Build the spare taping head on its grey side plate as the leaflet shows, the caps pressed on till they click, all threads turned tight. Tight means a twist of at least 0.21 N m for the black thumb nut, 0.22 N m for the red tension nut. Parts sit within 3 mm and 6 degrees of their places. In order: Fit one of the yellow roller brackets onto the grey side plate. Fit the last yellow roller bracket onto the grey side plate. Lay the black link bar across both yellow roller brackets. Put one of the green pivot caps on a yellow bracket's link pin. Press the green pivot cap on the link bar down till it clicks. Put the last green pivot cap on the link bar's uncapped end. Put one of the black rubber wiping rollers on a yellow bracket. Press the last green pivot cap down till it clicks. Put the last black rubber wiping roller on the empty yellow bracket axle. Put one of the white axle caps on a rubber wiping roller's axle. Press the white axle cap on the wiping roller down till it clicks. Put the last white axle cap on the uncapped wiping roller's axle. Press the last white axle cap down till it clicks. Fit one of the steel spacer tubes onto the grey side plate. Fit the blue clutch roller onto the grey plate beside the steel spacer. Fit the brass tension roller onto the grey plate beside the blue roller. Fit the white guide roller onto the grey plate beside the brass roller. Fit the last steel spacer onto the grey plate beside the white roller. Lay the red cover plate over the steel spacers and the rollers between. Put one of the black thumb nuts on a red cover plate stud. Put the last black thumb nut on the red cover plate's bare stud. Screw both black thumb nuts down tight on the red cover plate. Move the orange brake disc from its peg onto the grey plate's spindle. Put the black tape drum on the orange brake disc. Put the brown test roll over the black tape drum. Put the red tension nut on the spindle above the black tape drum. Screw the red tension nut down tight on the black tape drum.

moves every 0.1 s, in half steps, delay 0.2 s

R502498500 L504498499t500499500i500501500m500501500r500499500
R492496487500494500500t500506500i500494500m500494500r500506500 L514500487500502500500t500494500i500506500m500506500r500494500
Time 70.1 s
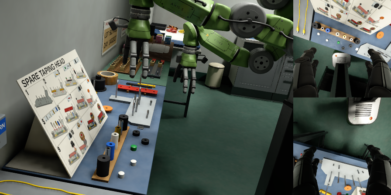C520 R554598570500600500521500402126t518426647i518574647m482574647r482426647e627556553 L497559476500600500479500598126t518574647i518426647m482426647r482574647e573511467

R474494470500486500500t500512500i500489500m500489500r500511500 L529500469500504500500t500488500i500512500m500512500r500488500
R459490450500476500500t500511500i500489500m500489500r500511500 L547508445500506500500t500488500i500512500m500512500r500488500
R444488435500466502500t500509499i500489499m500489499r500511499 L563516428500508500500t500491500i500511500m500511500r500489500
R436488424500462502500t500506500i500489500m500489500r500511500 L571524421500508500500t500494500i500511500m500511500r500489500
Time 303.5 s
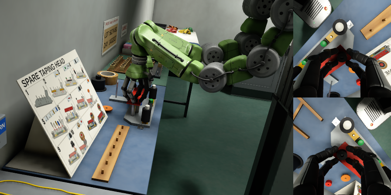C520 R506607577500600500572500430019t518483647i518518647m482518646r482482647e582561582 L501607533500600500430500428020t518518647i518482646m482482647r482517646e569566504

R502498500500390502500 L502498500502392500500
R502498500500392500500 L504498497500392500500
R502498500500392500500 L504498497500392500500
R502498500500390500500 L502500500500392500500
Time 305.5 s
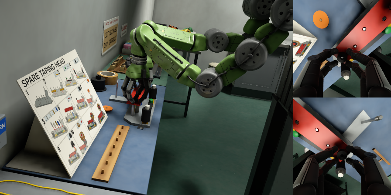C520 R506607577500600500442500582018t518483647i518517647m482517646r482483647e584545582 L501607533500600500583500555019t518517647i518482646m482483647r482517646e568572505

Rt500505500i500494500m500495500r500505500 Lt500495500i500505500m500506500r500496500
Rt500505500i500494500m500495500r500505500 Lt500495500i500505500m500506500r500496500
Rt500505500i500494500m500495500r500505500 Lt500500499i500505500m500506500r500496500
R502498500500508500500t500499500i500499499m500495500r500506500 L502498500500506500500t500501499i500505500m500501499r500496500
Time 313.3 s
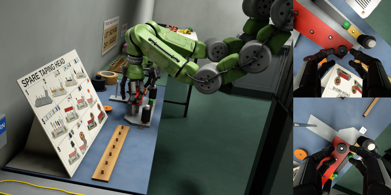C520 R509606573500600500587500549037t519474647i518526646m482526646r482474647e585555581 L497607531500600500551500414036t518526647i518474646m482474647r482526647e565568505

hold
hold
R504498499
L504500499
hold
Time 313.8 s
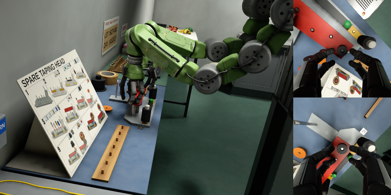C520 R508607573500600500586500550037t519474647i518526646m482526646r482474647e585555581 L497607531500600500552500415036t518526647i518474646m482474647r482526647e565568505

hold
hold
R502500500t500506500i500495500m500495500r500505500 L502500500t500495500i500505500m500505500r500494500
R502502500
R502502500500502500500t500506500r500505500 L502500500t500495500m500505500
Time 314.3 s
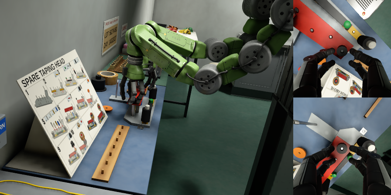C520 R508607573500600500587500550036t519474647i518526646m482526646r482474647e585555581 L497607531500600500552500415036t518526647i518474646m482474647r482526647e566568504

Rt500506500i500495500m500495500r500505500 Lt500495500i500505500m500505500r500494500
Rt500506500i500496500m500495500r500505500 Lt500495500i500505500m500505500r500494500
Rt500501500i500496500r500505500 Lt500497500m500505500r500494500
Ri500501500m500495500r500505500 Lt500500499i500499500m500505500r500494500
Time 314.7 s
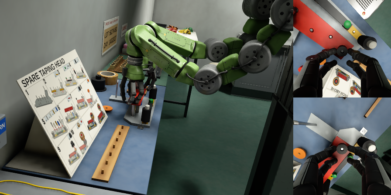C520 R508607573500600500587500549024t519481647i518521646m482520646r482480647e585555581 L497607531500600500552500415024t518520647i518480647m482480647r482519647e566569504

Rm500495500r500505500 Lm500505500r500494500
Rr500505500 Lm500505500r500494500
R502498500m500495500r500505500 Lm500505500r500494500
Rm500495500r500506500 Lt500501500m500505500r500494500
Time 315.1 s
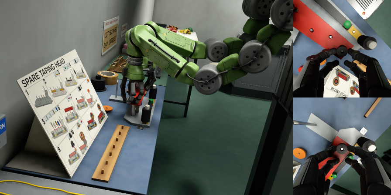C520 R508607573500600500587500549025t519480647i518521647m482514646r482486647e585555581 L497607531500600500552500415025t518520646i518479647m482485647r482512647e566569504

Rm500495500r500506500 Lm500505500r500494499
Rm500495500r500506500 Lm500505500
R502498500500504500500m500495500r500505500 L502498502500506500500m500505500r500498500
R500498498500526500500t500510496i500488496m500489495r500512494 L501498504500528500500t500491498i500514496m500513494r500487494
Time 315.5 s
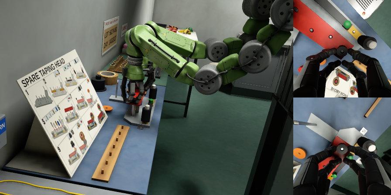C520 R508607573500600500587500549025t519480647i518521647m482510647r482491647e585555581 L497607531500600500552500415026t518521646i518479647m482490647r482506647e566569504

R495500497500548500500t500528486i500463481m500466477r500534475 L499498506500552502500t500473487i500538479m500536475r500464474
R493500497500560500500t500542472i500448460m500452453r500548451 L499498508500564502500t500497499i500505498m500507497r500493497
R492498499500562500500t500544467i500445452m500450445r500550444 L500498510500566500500t500480491i500530485m500531481r500470480
R492496499500562500500m500450446 L502496510500566500500t500465478i500548465m500547458r500454457
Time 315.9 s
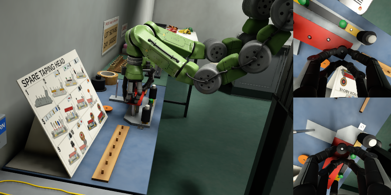C520 R507607572500600500596500527020t519483646i518518646m482506646r482496645e584556581 L497607532500600500528500404020t519518646i518482646m482494646r482504646e566568505

R494496501500562502500t500543469m500450448r500549447 L504496510500566500500t500457469i500555451m500553442r500448441
R494496501500562502500 L504496510500566500500t500458470m500552443r500448442
R494496503500562500500t500542470 L506496509500566500500i500555452
R494496503500562500500 L508496509500566500500
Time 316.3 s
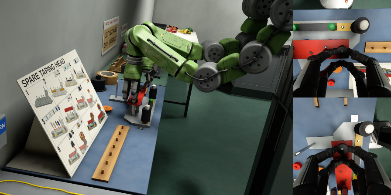C520 R505607572500600500598500480018t518484645i518518645m482505645r482497645e581558580 L496607534500600500478500402018t519517645i518482645m482495646r482504646e565567506

R494496503500562500500 L508496509500566500500t499460472
R497496505500562500500 L509496507500566500500
R497496505500562500500 L511496506500566500500
R497496507502562500500 L511496506500566500500
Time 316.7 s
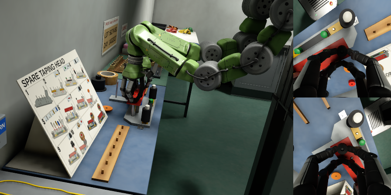C520 R503607573500600499579499439018t518484645i518518645m482505645r482497645e579559581 L497608536500600500434500425018t519516645i518482645m482495645r482504646e566566506

R499496506502562500500 L511496504500566502500
R499496506500560502500 L513494504500566502500
R499496506500560502500 L513494502500566500500
R501496508500562500500 L512496500500566500500
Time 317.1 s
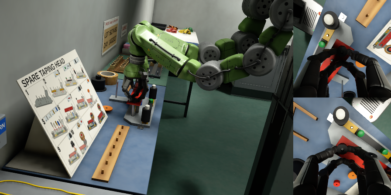C520 R502607575500600500543500410018t518484645i518518645m482505645r482497645e578560581 L499608537500600500406500466018t518516645i518482645m482495645r482504646e568565507

R501496508500558500500 L512496500500562500500
R501496504500536500500 L508496499500538500500
R502496500502514500500 L504496499500514500500
hold
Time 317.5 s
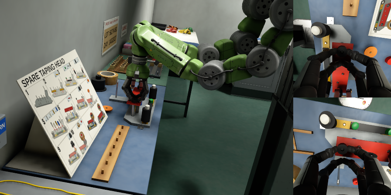C520 R502607577500600499506499400019t518484645i518518645m482505645r482497645e577562582 L501608538500600500400500508018t518516645i518482645m482495645r482504646e569565506

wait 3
L502494498
hold
hold
R502496502500526500500 L506494497498526502500
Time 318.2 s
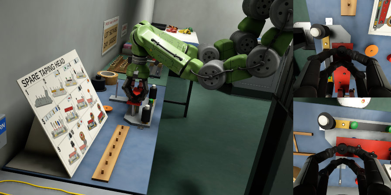C520 R502608577500600500500500400019t518484645i518518645m482505645r482497645e577562582 L501607538501600501401501513018t518516645i518482645m482495645r482504646e569564506

R503496506500552500500 L510494496498552502500
R503496508500560500500 L511494496500562502500
R503496508500558500500 L509494494500558500500
R503496504500538500500 L505494495500536500500
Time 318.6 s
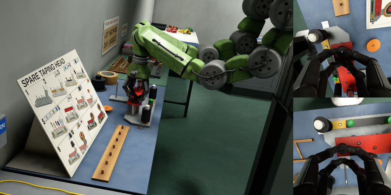C520 R502608578500600500477500403019t517484645i518518645m482505645r482497645e577563582 L503608537500600500407500537018t518516645i518482645m482495645r482504646e570564506

Rt502542470i499445451r500549446
Ri499445451 L502494498498504502500
Ri499445451
Ri499445451
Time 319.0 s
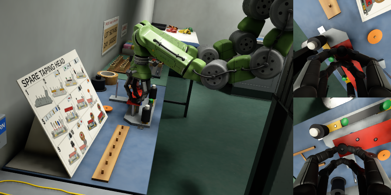C520 R502608579500600499457499410019t517484645i518518645m482505645r482497645e577564583 L503607537501600501417500556018t518517645i518482645m482495645r482504646e571564505

R502494498500506500500i499445451 L502494498500504500500
R502494500500514500500i499445451 L503494495500522500500
R502496502500524500500i499445451 L505494493500540502500
R502496502502528500500i498445451 L507494493500548502500
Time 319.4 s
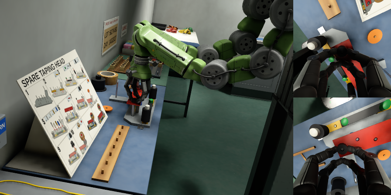C520 R502608579500600499456500410019t518484645i518518645m482505645r482497645e577564583 L504608537501600500419500558018t518516645i518482645m482495645r482504646e572564505

R502496502502526500500i498445451 L507494493500546502500
R502496500500518500500i498445451 L503494493500530500500
Ri498445452 L501494496
Ri498445452
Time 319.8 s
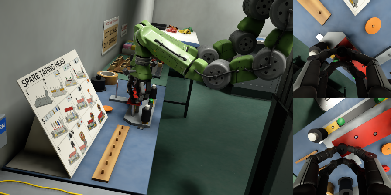C520 R503608580500600500442500419019t518483645i518518645m482505645r482497645e577564583 L505607536500600501441500580018t519517645i518482645m482495645r482504646e573563504

Ri498445452
Rt501534480i498453468m500457464r500542463 Lt500468481i499547467m500545461r500455460
Rt500513495i499481493m500482491r500518491 Lt500488495i500519492m500519490r500481490
R502496500500502500500t500499500i500500501m500500501r500500501 Lt500501500i500500501m500500501r500500501
R502496500t500499500i500501500m500501500r500499500 Lt499501500i500499500m500499500r500501500
Rt501499499i500501499m500501499r500499499 Lt499501500i500499500m500499499r500501499
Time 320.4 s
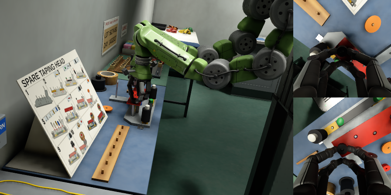C520 R503607580500600500441500420020t517483646i518518645m482505645r482496645e577565583 L505607536501600500442500581019t519517645i518482646m482495646r482504646e573563504

Rt501499499i500501499m500501498r500499498 Lt500501500i500499499m500499499r500501499
R502496500t501495500i500505500m500506500r500494500 L504498499t500506500i500496499m500494499r500506499
R502480500t500487501i500513501m500518501r500482501 L504488499t500512500i500491499m500485500r500515500
R504464501t500482501i500518501m500524502r500474502 L504474499t500510500i500491500m500483500r500518500
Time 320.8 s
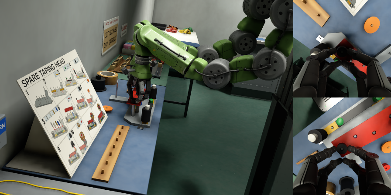C520 R503607580500600500440500420025t518480646i518521646m482508645r482494645e577564583 L504607535500600500443500582025t519520645i518479646m482492646r482507646e573562504

R509458517500502500500t500481501i500519501m500526501r500472501 L504462499t500504501i500496501m500487501
R514462536t500482500i500519500m500523500r500475500 L504456499t500498501i500501501
R521472561500500500500t500483500i500518500m500521500r500479500 L502460500t500496501i500503501
R529482584t500490500i500511500 L502470502i500503500
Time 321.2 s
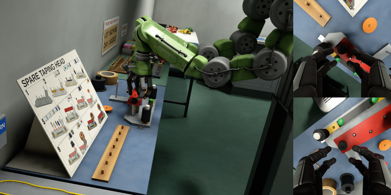C520 R503601581500600499439500420059t518462647i518537647m482529647r482471647e577562583 L504602535500600500443500582043t519530646i518471646m482477646r482522646e572560505

R533494594t500497500i500504500 L502482502m500499500
R530504592502498500500t500502500i500499500
R523512571
R516514548
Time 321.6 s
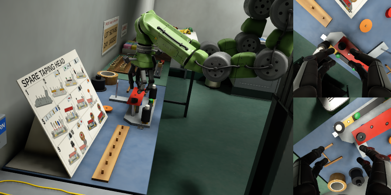C520 R508597595500600499439499420089t518447647i518552647m482549647r482452647e581560590 L504596536500600500443500582037t519526647i518473647m482475647r482525646e571556505

R510510523
hold
hold
hold
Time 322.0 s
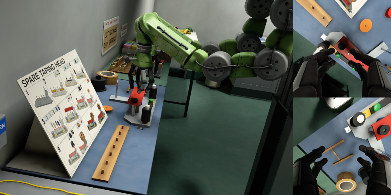C520 R512600609500600499440500420086t518449647i518551647m482550647r482450647e584562594 L504595536500600500443500582036t519526647i518474647m482474647r482526646e571556505

hold
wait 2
L504500497
hold
L502500498
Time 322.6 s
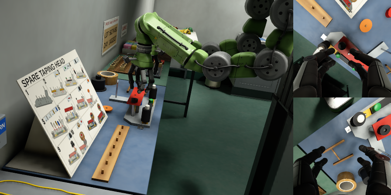C520 R512600609500600500440500420086t518449647i518551647m482550647r482450647e584562593 L504595536500600500443500582036t519526647i518474647m482474647r482526646e571556505

hold
hold
B502497500
B509488500
B519476500
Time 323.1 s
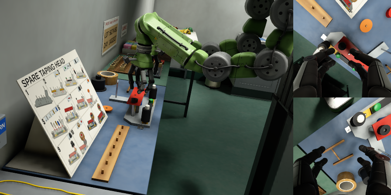C520 R512600609500600500440500420086t518449647i518551647m482550647r482450647e584562593 L504596536500600500443500582036t519526647i518474647m482474647r482526646e572556505

B528466500
B533459501
B535456501
B534458500
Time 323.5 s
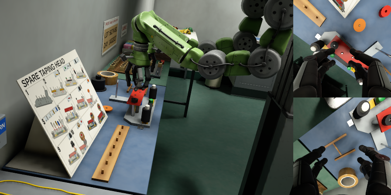C520 R507599618500600501440500420086t518449647i518551647m482550647r482450647e577562603 L499595544500600501443499582036t519526647i518474647m482474647r482526646e565556515

B528465500
B520475500
B510487500
hold
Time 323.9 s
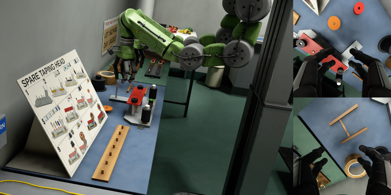C520 R493601640500600499440500420086t518449647i518551647m482550647r482450647e565562623 L485596566501600500443501582036t519526647i518474647m482474647r482526646e553556534

hold
hold
hold
hold
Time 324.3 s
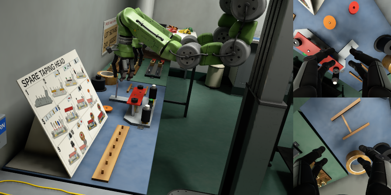C520 R492600641500600500440500420086t518449647i518551647m482550647r482450647e564562626 L484596568500600500443500582036t519526647i518474647m482474647r482526646e552556537

hold
R502500502
hold
hold
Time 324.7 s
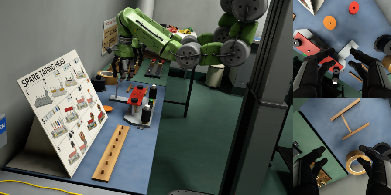C520 R491600642500600500440500420086t518449647i518551647m482550647r482450647e563562626 L484596568501600500443500582036t519526647i518474647m482474647r482526646e551556538

hold
R502504498 L502504498
R500516500e496516501 L500516500e496516501
R500524500e496526501 L500524500e496526501
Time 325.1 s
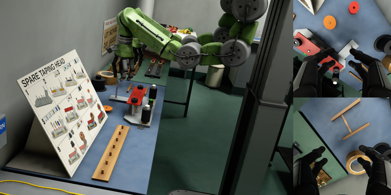C520 R492600642500600500440500420086t518449647i518551647m482550647r482450647e563562626 L484596568500600500443500582036t519526647i518474647m482474647r482526646e551556538

R502522500e496524501 L502522500e496524501
R502508500 L502508500
hold
L504498497
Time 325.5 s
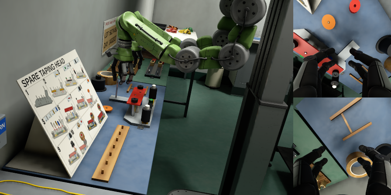C520 R491604642500600500440500420086t518449647i518551647m482550647r482450647e563566626 L484600568500600500443500582036t519526647i518474647m482474647r482526646e551561538

hold
hold
R488492488 L496496490500486500500t500503500i500497500m500497500r500503500
R471486473e472480493 L493494481500470500500t500508500i500492500m500491500r500509500
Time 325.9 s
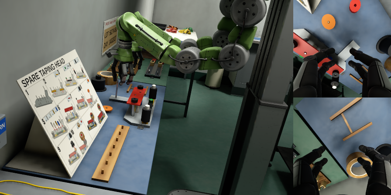C520 R492605642500600500440500420086t518449647i518551647m482550647r482450647e563566626 L484600568500600500443500582036t519526647i518474647m482474647r482526646e551561538

R452486456e457474487 L489502471500452500500t500512500i500487500m500487500r500513500
R435490442 L485514462500440500500t500510500e494500487
R425496434e462486490 L485522458500436500500e495502485
R423498432 L485524460500436500500
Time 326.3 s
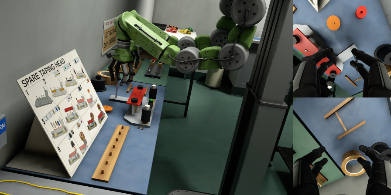C520 R485603637500600500440500420086t518449647i518551647m482550647r482450647e558563625 L482600565500600500427500568050t519533647i518467647m482467647r482532646e550562537

R423506432 L487528462500434500500i500499500
R421506433 L483528462500434500500
R428516435 L485534460498434500500
R435522442 L485534462498436500500
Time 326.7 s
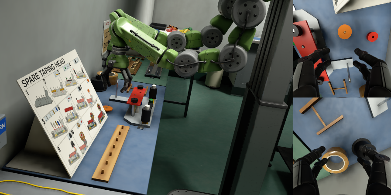C520 R468603623501600500440501420086t518449647i518551647m482550647r482450647e543557620 L478606556501600501403500525062t519539647i518461647m482461647r482539646e549564533

R456528459 L487536462500436500500
R475526476 L486536464500436502500
R492516491 L491536471498448502500
R500504500 L494530479498464500500
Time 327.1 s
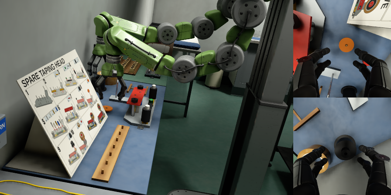C520 R455607612501600500440501420086t518449647i518551647m482550647r482450647e531548614 L475613549501600500402501482062t519539647i518461647m482461647r482539646e547569530

L498516488500480500500
hold
hold
L502498502
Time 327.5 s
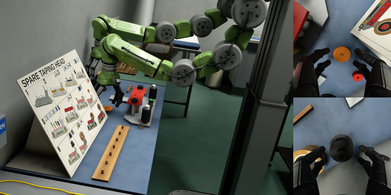C520 R452611610500600500440500420086t518449647i518551647m482550647r482450647e530547614 L472620543501600500414501449062t519539647i518461647m482461647r482539646e547572528

hold
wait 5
R504496501
hold
hold
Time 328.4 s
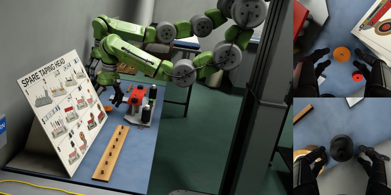C520 R452611610500600500440500420086t518449647i518551647m482550647r482450647e530547614 L472620543501600500414501449062t519539647i518461647m482461647r482539646e547572528

hold
L502506502t500495500i500505500m500505500r500495500
L502512502
L502514502t500495500i500505500m500505500
L500514502t500495500i500505500m500505500r500495500
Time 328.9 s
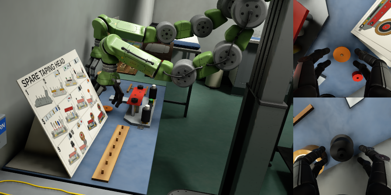C520 R452610610500600500440500420086t518449647i518551647m482550647r482450647e530547614 L472621543501600500414501449061t519538647i518461647m482462647r482538646e547572528

L502510500t500495500i500505500m500505500r500495500
L504506499t500495500i500505500m500505500
Lt500495500i500505500m500505500r500496500
L502500500t500495500i500505500m500505500r500496500
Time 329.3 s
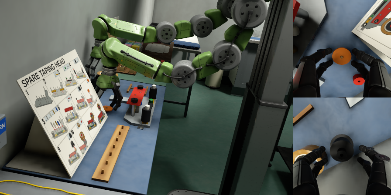C520 R452611610500600500440500420086t518449647i518551647m482550647r482450647e530547614 L472624544501600500414501449048t519531647i518468647m482468647r482532646e547573528

Lt500495500i500505500m500505500r500496500
Lt500495500i500505500m500505500r500496500
Lt500495500i500501500m500505500r500496500
Lt500498499i500503499m500503499r500498500
